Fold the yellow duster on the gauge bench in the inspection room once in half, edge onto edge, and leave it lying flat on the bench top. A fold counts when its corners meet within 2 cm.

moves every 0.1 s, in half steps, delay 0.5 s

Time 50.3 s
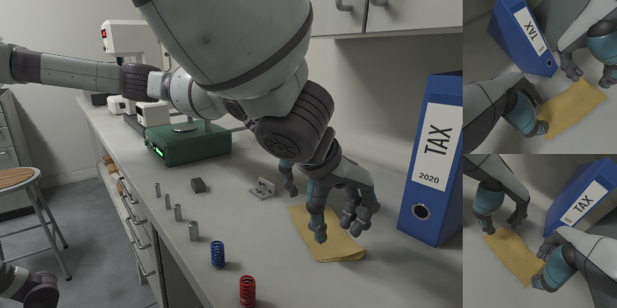C521 R548581362502600504591497541044t521526653i530590655m506590655e459442308 L544580397510599497401510502044t521474654i530410654m506410654e430528481

R500520500e505518491 L502522500
R500518502e505518491 L502520502
R500518500 L500520500
R500516500 L498518498
R500510498 L498512498
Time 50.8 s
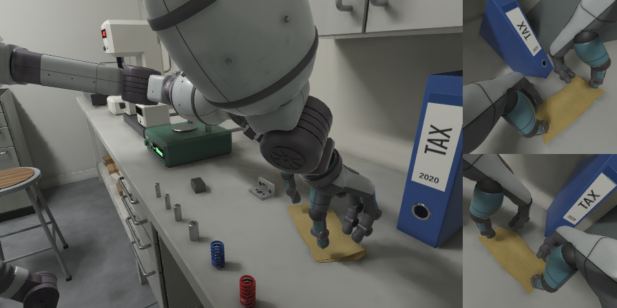C521 R550586364502600504592496539044t521526653i530590655m506590655e463446310 L546585396511599496401511510044t521474654i530410654m506410654e429530481

hold
R500504500
Lt501500499
R498504500
R493504495 L495502495
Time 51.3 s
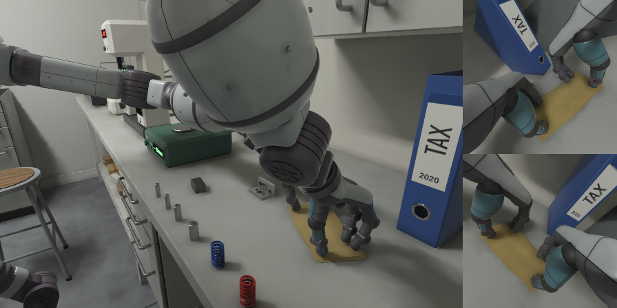C521 R550590364502600505592496539044t521525653i530590655m506590655e464450308 L546590396511599496401511511044t521474654i530410654m506410654e429533481

R483504492 L485504490t501501500e499498506
R478504487 L478502487e499498508
R474504484 L476502487e497500510
R474504484t500498500 L476502485t500502501
R474504486 L476502485
R474504486t501497500 L474502484
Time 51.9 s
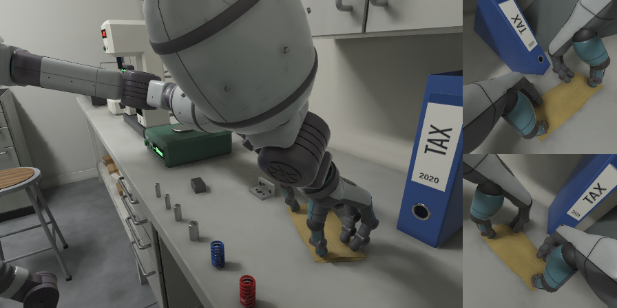C521 R549590363502600504592496539043t521527653i530590655m506590655e464450307 L545590396511599495401511511043t521473653i530410654m506410654e429534481

R474504486 L474504484
R474504486 L476504485
R474504486t500497501 L476504485
R476504487 L476504487t501502500
R477504489 L479504489e499500506
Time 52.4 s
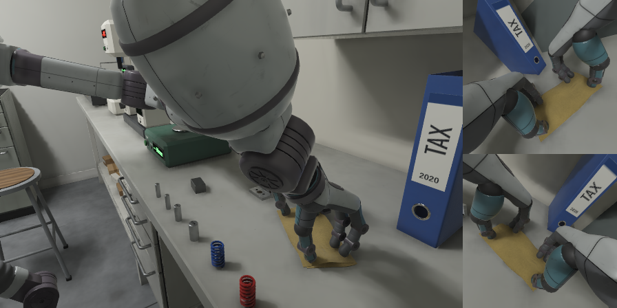C521 R542590360502600505592496539042t521527653i530590655m506590655e460450302 L538590392511599496401511511043t521474653i530410654m506410654e428534483

R485504492 L489504492
hold
Lt500502501
hold
L500502500
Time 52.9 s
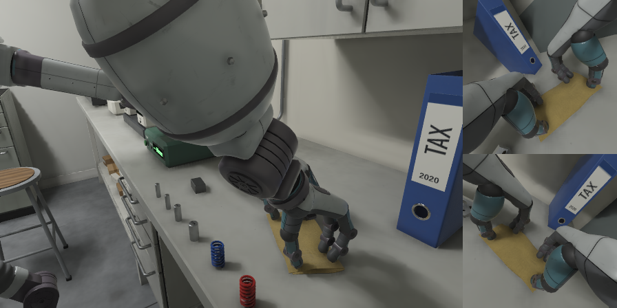C521 R536590356503600505592496539044t522526653i530590655m506590655e456450296 L532590388511599496401511511044t521474653i530410654m506410654e427535484

R500496498t499498500 L500496500
R500486498 L502486502
R500478498 L504478503
R500472500t500501500 L502472502t500499499
R498460500t500502500 L500462502500500502500
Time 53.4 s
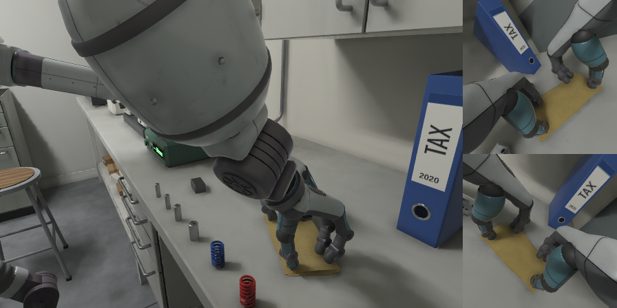C521 R535590355502600504592496539044t522525653i530590655m506590655e455449295 L531590387511599496401511511044t521474654i530410654m506410654e427535484

R497448495 L495452503501500506500e508466503
R484442482500500502500 L482442510501500508500e504462515
R472440470 L470438516501500508500e500462526
R466442465498500502500 L463442519501500506500e500456530
R468450469497500504500 L465452517501500506500e500440532
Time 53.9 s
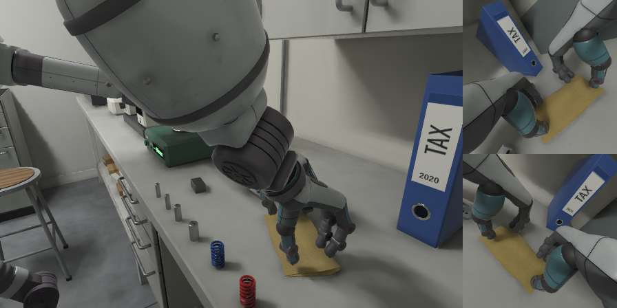C521 R535585355503600505592496539046t521524653i530590655m506590655e453446296 L531585388511599496401511511045t521475653i530410654m506410654e428533485

R482472481 L480472511e501450520
R495494493
R502504498
hold
hold
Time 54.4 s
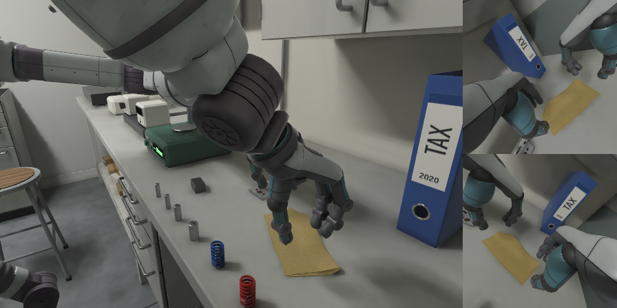C521 R529570349502600504592497539044t521525653i530590655m506590655e443433297 L525570391505600496401505511044t521474653i530410654m506410654e428524490

hold
L496498499
R500500500 L498500500
hold
hold
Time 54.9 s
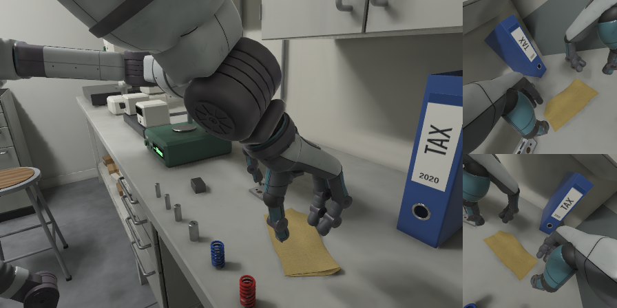C521 R528568347501600503592498539044t521525653i530590655m506590655e439428298 L523568392503600497401504511044t521474653i530410654m506410654e428518493

hold
hold
hold
hold
hold
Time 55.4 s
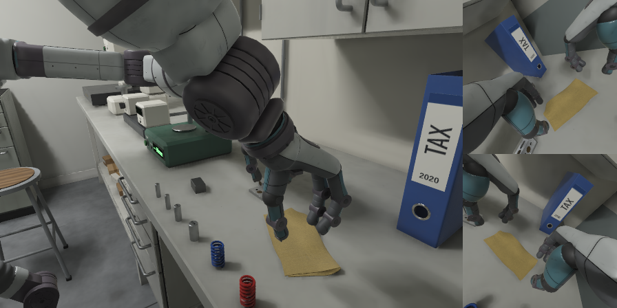C521 R528568347501600503592498539044t521525653i530590655m506590655e439428298 L523568392504600496401504511044t521474653i530410654m506410654e428517493

hold
hold
hold
hold
hold
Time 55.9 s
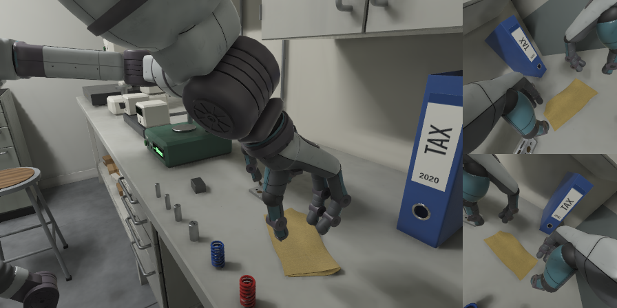C521 R527568347501600503592498539044t521525653i530590655m506590655e439428298 L523568392504600496401504511044t521474653i530410654m506410654e428518493

hold
hold
hold
hold
hold
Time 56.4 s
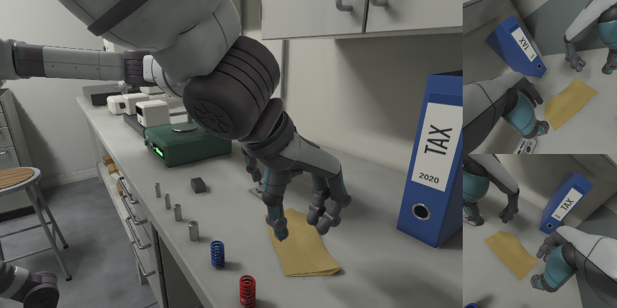C521 R528568347501600503592498539044t521525653i530590655m506590655e439428298 L523568392504600496401504511044t521474653i530410654m506410654e428518493

done
